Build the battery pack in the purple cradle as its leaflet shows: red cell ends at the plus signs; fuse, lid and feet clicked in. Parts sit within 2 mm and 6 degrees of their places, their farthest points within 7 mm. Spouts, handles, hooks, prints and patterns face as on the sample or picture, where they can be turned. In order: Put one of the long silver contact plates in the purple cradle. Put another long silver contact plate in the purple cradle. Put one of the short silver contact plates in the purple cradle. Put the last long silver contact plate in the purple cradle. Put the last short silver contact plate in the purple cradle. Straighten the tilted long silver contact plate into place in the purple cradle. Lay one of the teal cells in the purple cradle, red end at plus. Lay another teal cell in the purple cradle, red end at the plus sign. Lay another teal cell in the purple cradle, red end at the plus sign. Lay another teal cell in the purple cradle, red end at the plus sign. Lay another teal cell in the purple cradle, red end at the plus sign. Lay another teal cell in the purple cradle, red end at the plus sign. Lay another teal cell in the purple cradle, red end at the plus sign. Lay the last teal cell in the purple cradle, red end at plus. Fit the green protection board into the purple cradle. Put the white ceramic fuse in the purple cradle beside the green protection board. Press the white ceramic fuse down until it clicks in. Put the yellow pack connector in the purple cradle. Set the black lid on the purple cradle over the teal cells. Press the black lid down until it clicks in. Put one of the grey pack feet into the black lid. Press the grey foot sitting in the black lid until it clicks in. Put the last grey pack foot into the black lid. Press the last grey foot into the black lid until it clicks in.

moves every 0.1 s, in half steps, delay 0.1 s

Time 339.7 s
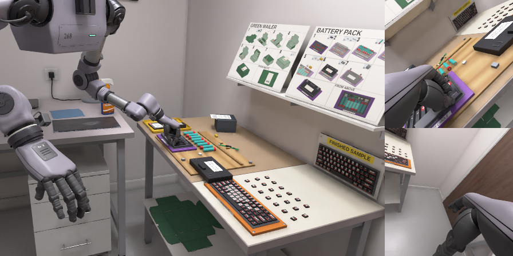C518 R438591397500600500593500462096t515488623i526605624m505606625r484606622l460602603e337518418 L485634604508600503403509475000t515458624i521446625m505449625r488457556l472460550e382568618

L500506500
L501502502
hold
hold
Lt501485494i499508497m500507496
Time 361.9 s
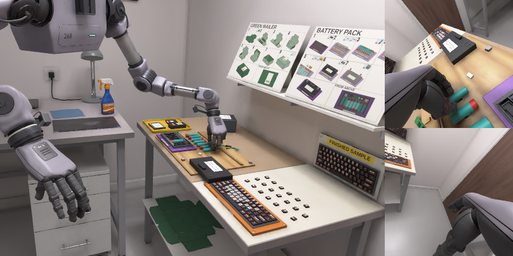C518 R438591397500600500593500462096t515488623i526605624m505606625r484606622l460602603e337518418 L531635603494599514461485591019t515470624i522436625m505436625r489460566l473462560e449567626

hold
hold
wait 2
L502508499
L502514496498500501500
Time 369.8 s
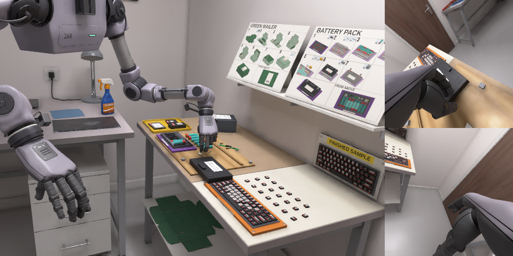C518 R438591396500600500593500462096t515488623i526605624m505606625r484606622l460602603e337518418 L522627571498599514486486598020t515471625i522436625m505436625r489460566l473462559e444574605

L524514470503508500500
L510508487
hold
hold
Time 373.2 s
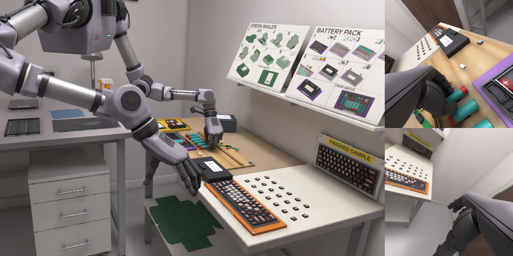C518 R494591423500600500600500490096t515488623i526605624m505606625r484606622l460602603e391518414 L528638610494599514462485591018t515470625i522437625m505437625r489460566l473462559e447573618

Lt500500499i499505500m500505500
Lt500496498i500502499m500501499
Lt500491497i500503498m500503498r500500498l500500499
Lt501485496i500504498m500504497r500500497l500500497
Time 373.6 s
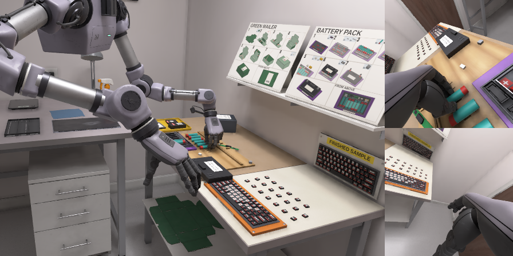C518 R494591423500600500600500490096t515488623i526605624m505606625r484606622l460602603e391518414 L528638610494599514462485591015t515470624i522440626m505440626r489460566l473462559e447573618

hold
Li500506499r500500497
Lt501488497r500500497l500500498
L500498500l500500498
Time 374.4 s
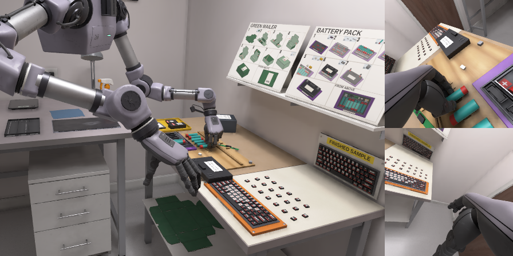C518 R494591423500600500600500490096t515488623i526605624m505606625r484606622l460602603e391518414 L528635610494599514462485591013t515467624i522439626m505439625r489460559l473462554e445573619

L456452516488500489500
L427462525480502483500
L400480533476504478500m500505498r500499499l500499499
L386492535473504473500
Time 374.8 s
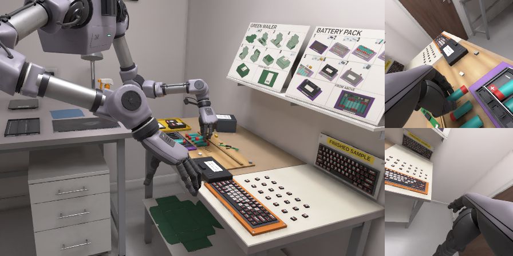C518 R494591423500600500600500491096t515488623i526605624m505606625r484606622l460602603e391518414 L518626613504600504462498592013t515468624i522439626m505440625r488459557l473461552e425574635

L383500535469504472500
L390504534470504473500
L411512530476504478500
L437518521483502486500
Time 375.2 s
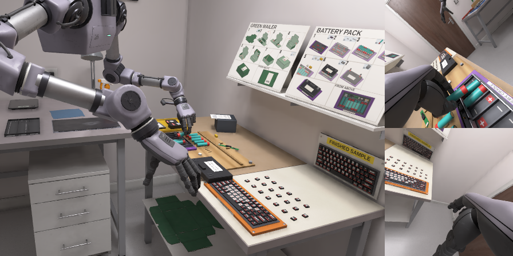C518 R493591423500600500600500491096t515488623i526605624m505606625r484606622l460602603e391518414 L495626620523596485467523592013t516468624i522439626m505440625r488458556l472460552e401558662

L469514510491500492500
hold
hold
L501500502
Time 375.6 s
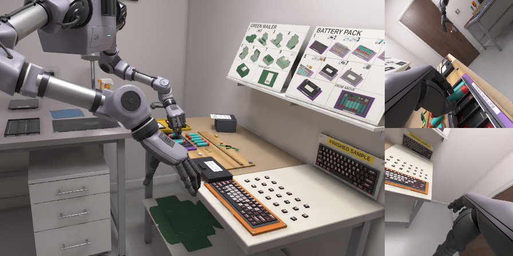C518 R494591423500600500600500490096t515488623i526605624m505606625r484606622l460602603e391518414 L489628621528594479469529590013t516468624i522439626m505440625r488458556l472460552e399554665

L501502502
L501510502
L503520500
L502524499
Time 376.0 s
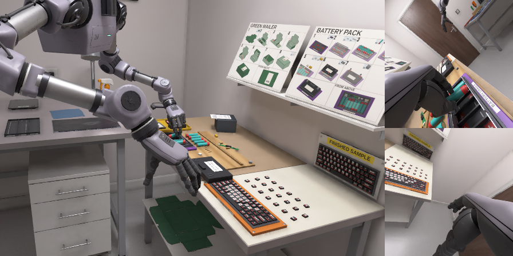C518 R494591423500600500600500490096t515488623i526605624m505606625r484606622l460602603e391518414 L489629622528594479469529590013t516468624i522439626m505440625r488458556l472460552e399556663

L500522500
L498514501
L497506500
hold
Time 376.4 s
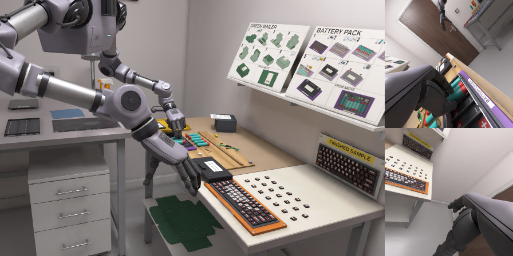C518 R494591423500600500600500490096t515488623i526605624m505606625r484606622l460602603e391518414 L489633622528594479469530590013t516468624i522439626m505440625r488458556l472460552e399558661

hold
L499500498
hold
Lt500494499i500503499m500502499
Lt501500500i500499500m500501500
Lt500501500m500499500
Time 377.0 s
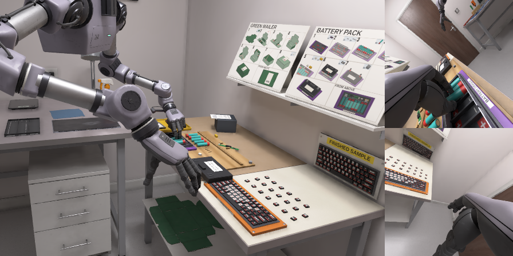C518 R494591423500600500600500490096t515488623i526605624m505606625r484606622l460602603e391518414 L489633621528594479469529590014t515468625i522439626m505440625r488458556l472460552e399558661

hold
Li500498500m500498500
Lt500501500m500498500
Lt500502499i500496500m500498500
Lt500502500m500498500
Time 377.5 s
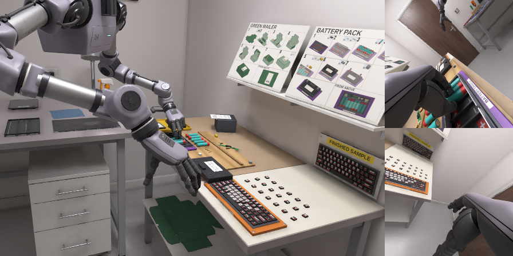C518 R494591423500600500600500490096t515488623i526605624m505606625r484606622l460602603e391518414 L489633621528594479469529590017t515470625i522438625m505438625r488458556l472460552e399558661

Lt500501500i500496501m500499500
Li500496501
hold
Li500496501
L499496498504500505500
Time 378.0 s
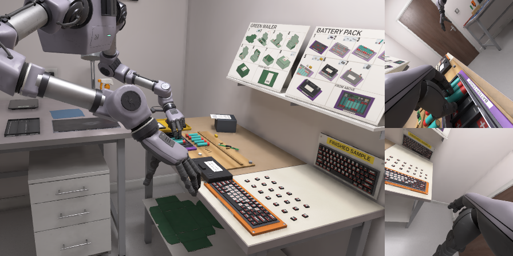C518 R494591423500600500600500490096t515488623i526605624m505606625r484606622l460602603e391518414 L489633622528594479469529590020t515471625i522437625m505436625r488458556l472460552e399558661

L496486498509498514500
L491480505516494523500
L487484519521492529500t500499500i500501500r500501505l500501504
L487498519518494524500i500502499l501502505
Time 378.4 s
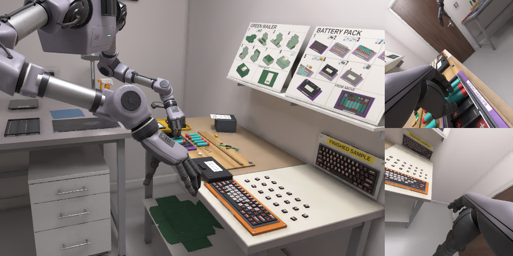C518 R494591423500600500600500490096t515488623i526605624m505606625r484606622l460602603e391518414 L486630623514598490462515591021t515471625i522433626m505436625r488458557l472461552e398557661

L495514507512496514500r500501505l501502506
L498520494505498506500r500501505l500501504
L498518488i500501500r500501504l500500503
L501506492i500499501
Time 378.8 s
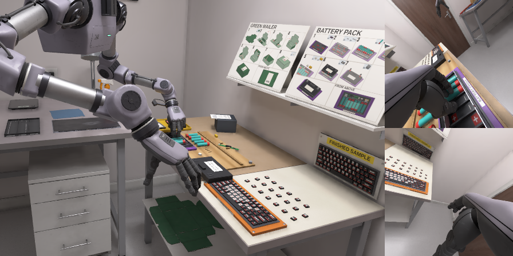C518 R494591423500600500600500491096t515488623i526605624m505606625r484606622l460602603e391518414 L486632624508600495460508591018t515471625i522438624m505437625r489460564l473463558e399561657

L508484494501502502500i500497502
L535474492505502503500
L576478489511502507500r500500501
L604490484513500510500
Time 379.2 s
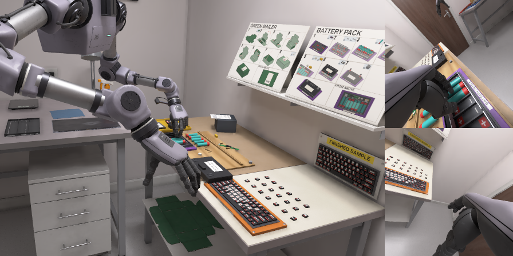C518 R493591423500600500600500490096t515488623i526605624m505606625r484606622l460602603e391518414 L493629622505600499461503592020t515471625i522435626m505437625r489460565l473462559e406565652

L612496482515500511500i500501499
L609502484517502512500
L611506483516502510500
L591518484512500508500
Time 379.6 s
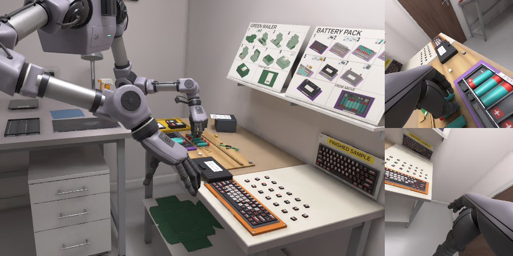C518 R494591423500600500600500490096t515488623i526605624m505606625r484606622l460602603e391518414 L517629619496600509461490592019t515470625i522437625m505436625r489460566l473462559e432573633

L556536490509500505500
L523538496
L507522499
hold
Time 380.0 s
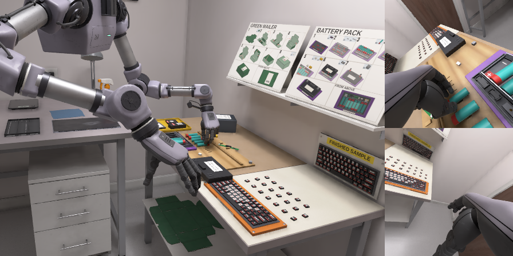C518 R494591423500600500600500490096t515488623i526605624m505606625r484606622l460602603e391518414 L524635618494599513462485591019t515470625i522436625m505436625r489460566l473462559e442573625

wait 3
L500500500
L502500499
hold
hold
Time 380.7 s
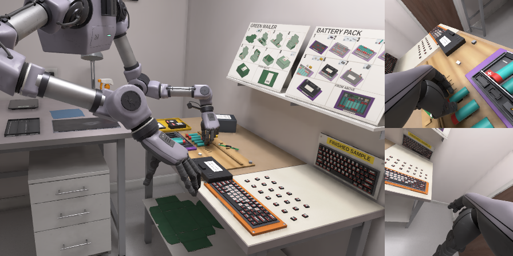C518 R494591423500600500600500490096t515488623i526605624m505606625r484606622l460602603e391518414 L525635618494599513462485591019t515470625i522436625m505436625r489460566l473462559e442573625

hold
L499508498501500502500
L499516498
L499520498
L501516502
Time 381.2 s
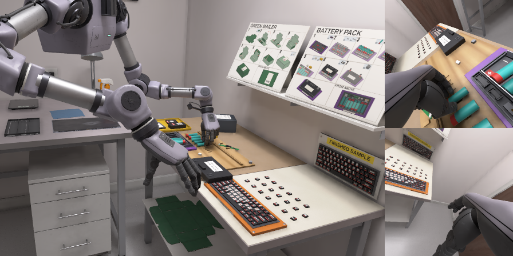C518 R494591423500600500600500490096t515488623i526605624m505606625r484606622l460602603e391518414 L524637618493599514462485591019t515470625i522436625m505436625r489460566l473462559e443573624

L501508502
hold
Li500499501
hold
Lt500497500i500500501m500501500
Lt500494500i500503500m500505500
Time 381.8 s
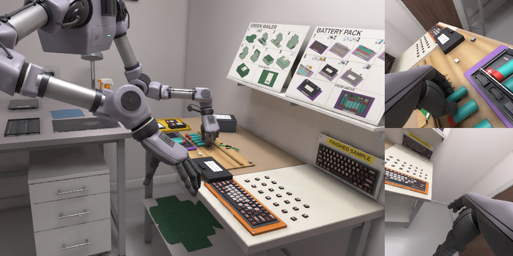C518 R494591423500600500600500490096t515488623i526605624m505606625r484606622l460602603e391518414 L525638618493599514462485591019t515471625i522437625m505437625r489460566l473462559e443573624

Lt500496500i500505500
Lt500499500i499506500m500505500
Lt500497499i500502500m500501500
Lt500491498i500502499m500502499
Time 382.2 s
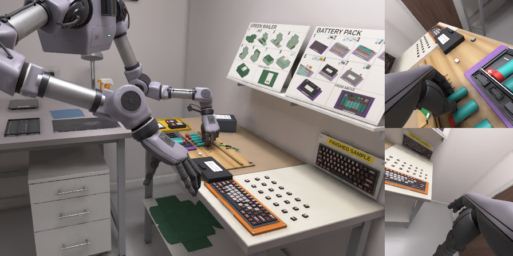C518 R494591423500600500600500490096t515488623i526605624m505606625r484606622l460602603e391518414 L525638618493599514462485591015t515470625i522440626m505440626r489460566l473462559e443573624

Lt501485496i500503498m500503498r500500497l500500498
Lt501484495i500506497m500506497
Lr500500497l500500497
Lt501486496r500500497
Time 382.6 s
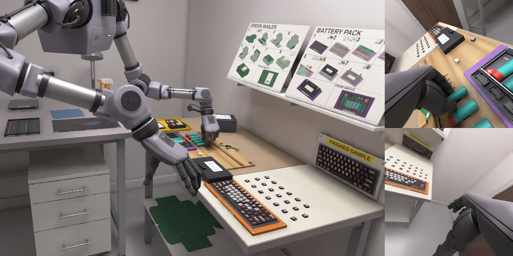C518 R494591423500600500600500490096t515488623i526605624m505606625r484606622l460602603e391518414 L525639618493599514462485591013t515468625i522439625m505440625r489460563l473462557e443573624

L500500500r500500497l500500498
L500490500l500500498
L499478498r500499497l500500498
L496460501499500498500
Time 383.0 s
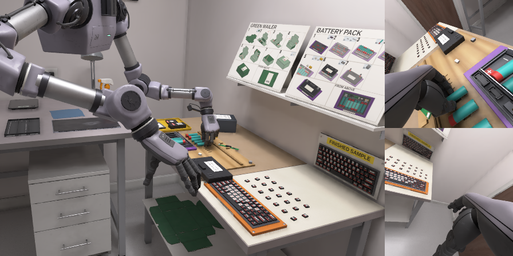C518 R494591423500600500600500490096t515488623i526605624m505606625r484606622l460602603e391518414 L524636618494599514462485591013t515468625i522439625m505440625r489460560l473462555e443573625

L485450504496502495500r500499497l500499498
L459450513488502489500
L429460520483502483500
L400478526477504475500t502487496r500499499l500499498
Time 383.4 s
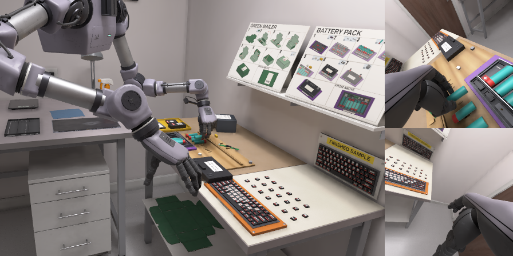C518 R494591423500600500600500491096t515488623i526605624m505606625r484606622l460602603e391518414 L517627620502600508462494592013t515468625i522439625m505440625r488459557l473461553e430573636

L388492525471504472500
L384500526469504472500
L387502527469504472500
L414510522475502476500
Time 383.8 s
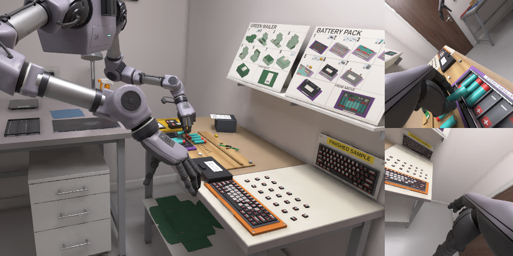C518 R493591423500600500600500491096t515488623i526605624m505606625r484606622l460602603e391518414 L494625624522597487467520592013t515468625i522439625m505440625r488458556l472461551e403556663

L443518516484500484500
L471516509491500492500
hold
hold
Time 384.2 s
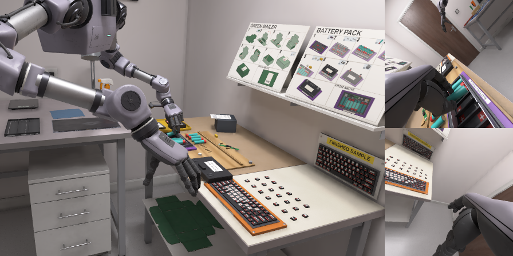C518 R493591423500600500600500490096t515488623i526605624m505606625r484606622l460602603e391518414 L486628626529593480469530590013t515468625i522439625m505440625r488458556l472461551e398549670

hold
L501510502
L501520502500502500500
L500524500
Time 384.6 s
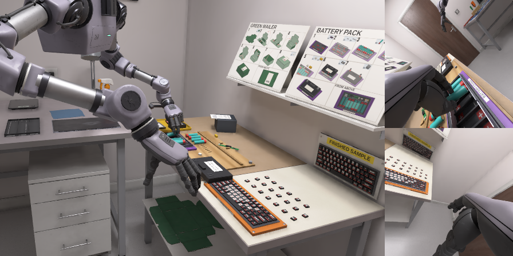C518 R494591423500600500600500490096t515488623i526605624m505606625r484606622l460602603e391518414 L487630626529593479469530590013t515468625i522439625m505440625r488458556l472461551e399551668

L500524500
L499514498
L497506500
hold
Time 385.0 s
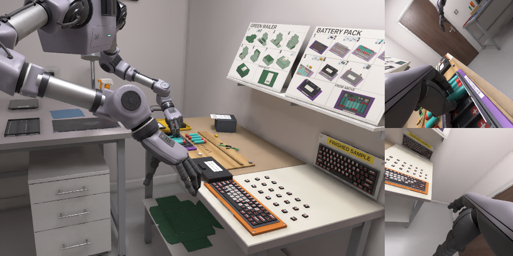C518 R494591423500600500600500490096t515488623i526605624m505606625r484606622l460602603e391518414 L487633626529593479470530591013t515468625i522439625m505440625r488458556l472461551e399553666

hold
hold
Lt500493498i500503499m500503498
Lt501500500i500500501m500501500
Lt500501500i500499500m500499500
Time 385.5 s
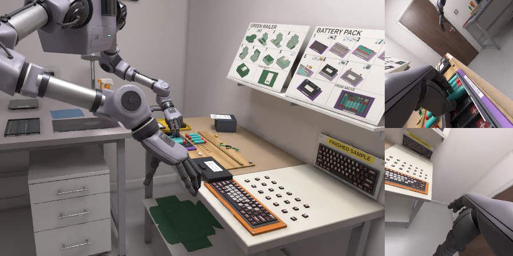C518 R494591423500600500600500490096t515488623i526605624m505606625r484606622l460602603e391518414 L486633626529593479469530591014t515468625i522439625m505440625r488458556l472461551e399553666

L499500498
Lt500500499i500498500m500498500
Lt500501500i500497500m500498500
Lt500502500i500496500m500497500
Li500496500m500498500
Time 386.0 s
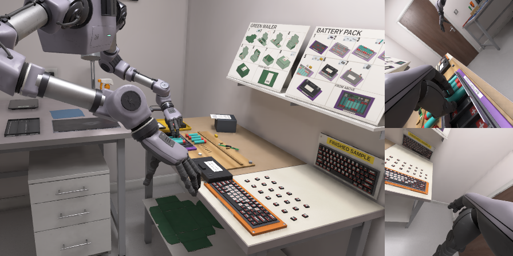C518 R494591423500600500600500490096t515488623i526605624m505606625r484606622l460602603e391518414 L486633626529593479470530591017t515470625i522438625m505438625r488458556l472461551e399553666

Li500496500
Li500496501
L499494498504498505500
L497484500510496515500i500496501
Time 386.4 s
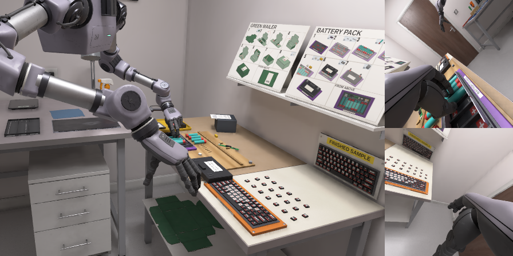C518 R494591423500600500600500490096t515488623i526605624m505606625r484606622l460602603e391518414 L486633626528594480469528591021t515471625i522435625m505436625r488458556l472461551e398553666

L492482506518494524500i500499500r500501502l500501502
L488486517521494529500i500502500r500501505l500501504
L488498517518494524500i500503500r500502506l500501506
L495514507510496515500t500499500r500501506l500501505
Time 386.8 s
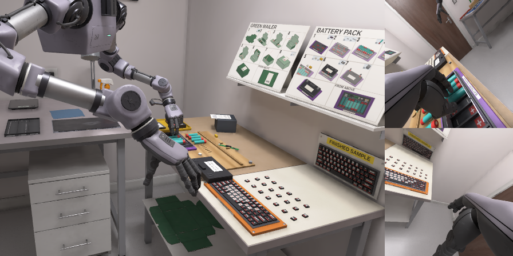C518 R494591423500600500600500490096t515488623i526605624m505606625r484606622l460602603e391518414 L483630629511599493462510592021t515471625i522435625m505436625r489459561l473462555e398553666

L499520496504498507500r500501505l500501504
L499518490
L498508491i500498501
L496488495i500496502
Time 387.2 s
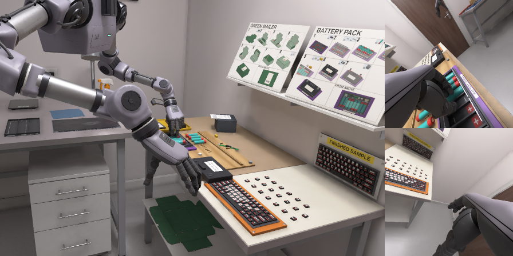C518 R494591423500600500600500490096t515488623i526605624m505606625r484606622l460602603e391518414 L484632628508600495460508591017t515470625i522440624m505437625r489460565l473463559e398556662

L512474490501500502500i500495502
L539466481504500505500
L563474469505498506500i500500499l500500501
L575490461505498509500
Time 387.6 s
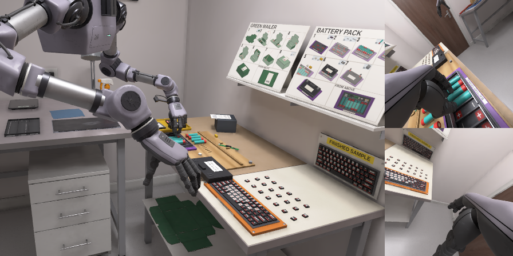C518 R494591423500600500600500490096t515488623i526605624m505606625r484606622l460602603e391518414 L490627624505600497460505591020t515470625i522435626m505436625r489460565l473463559e403561658

L570504465505498509500i500501500
L554512474505500506500
L527514485
L509508495
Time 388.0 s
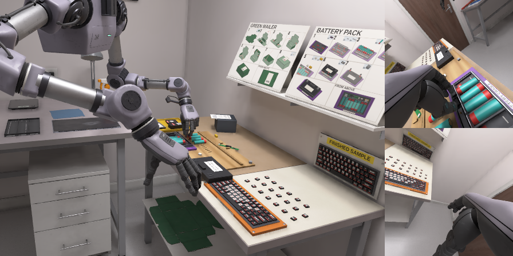C518 R494591423500600500600500490096t515488623i526605624m505606625r484606622l460602603e391518414 L501628619500600500459500591019t515470625i522436626m505436625r489460566l473463560e414570644

hold
hold
hold
L500510500500498500500
L500518500
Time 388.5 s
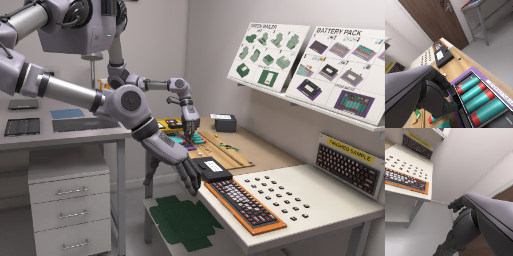C518 R494591423500600500600500490096t515488623i526605624m505606625r484606622l460602603e391518414 L502629619500600500459500591019t515470625i522436626m505436625r489460566l473463560e415571643

L497516497
L496508498
L493504498
L493500498
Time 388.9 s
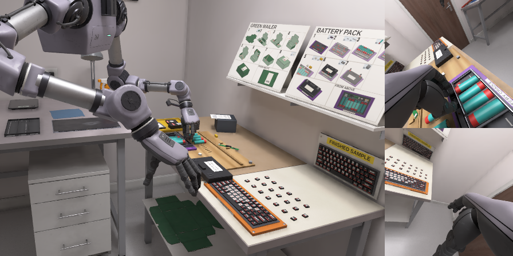C518 R494591423500600500600500490096t515488623i526605624m505606625r484606622l460602603e391518414 L501632618500600500458500591019t515470625i522436626m505436625r489460566l473463560e414571642

L495500497
L496500498
L501500502
L505498503i500499500
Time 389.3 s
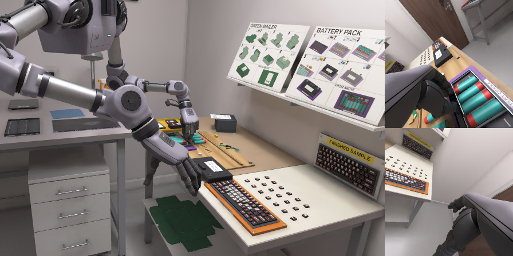C518 R494591423500600500600500490096t515488623i526605624m505606625r484606622l460602603e391518414 L501632618500600500458500591019t515470625i522437626m505436625r489460566l473463560e414571642

L505492503
L500488500
L481490493
L463496484
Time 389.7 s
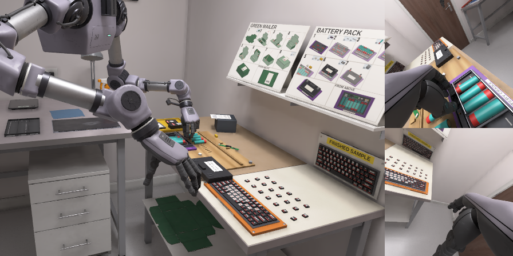C518 R494591423500600500600500490096t515488623i526605624m505606625r484606622l460602603e391518414 L501630618500600500458500591019t515470625i522436626m505436625r489460566l473463560e413571643

L452502477
L452506477
L470514486
L489520493
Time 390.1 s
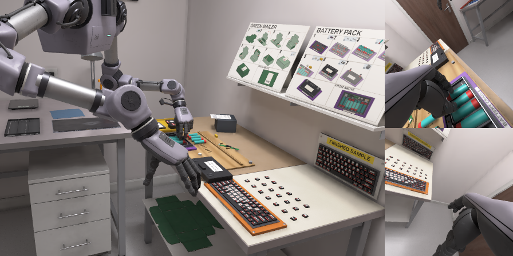C518 R493591423500600500600500490096t515488623i526605624m505606625r484606622l460602603e391518414 L491631614500600500458500591019t515470625i522436626m505436625r489460566l473463560e404571641

L499518498
L496518501
L497518503
L497516503i500496501m500496502
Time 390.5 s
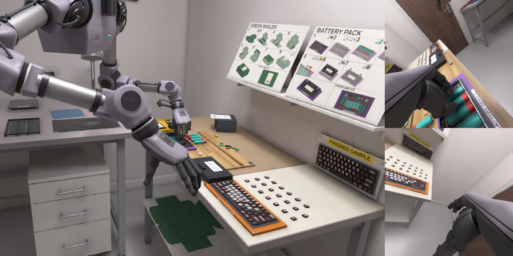C518 R494591423500600500600500490096t515488623i526605624m505606625r484606622l460602603e391518414 L491632613501600499458501591017t515470625i522439624m505438624r489460566l473463560e404571640

L497506503
L498496504i500494502
L500496503m500497502
L501498502i500498501m500498501
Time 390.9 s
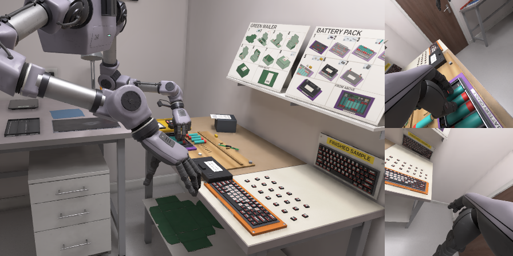C518 R494591423500600500600500490096t515488623i526605624m505606625r484606622l460602603e391518414 L491631614500600500458500591020t515470625i522435626m505436626r489460566l473463560e404571641

Li500502500m500500499
Li500502499
L501498502i500502499m500501499
L512486505501500502500m500501500
L526474509
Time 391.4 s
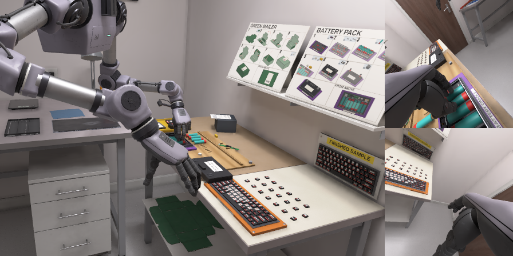C518 R494591423500600500600500491096t515488623i526605624m505606625r484606622l460602603e391518414 L491631614500600500458500591020t515470625i522436625m505435625r489460566l473463560e405571642

L552478519505502503500
L573490528509502505500
L587496529512502505500
L587500529512504505500
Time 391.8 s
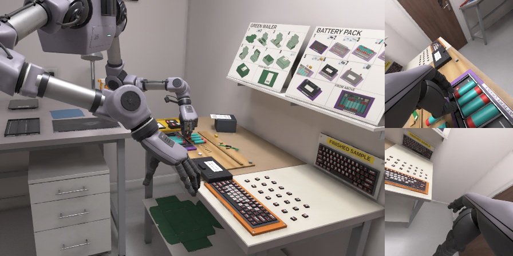C518 R494591423500600500600500490096t515488623i526605624m505606625r484606622l460602603e391518414 L503627619497600505459494591019t515470625i522436625m505436625r489460566l473463560e420572640

L580512530511504504500
L570522528511502504500
L545534517
L525538508504502502500
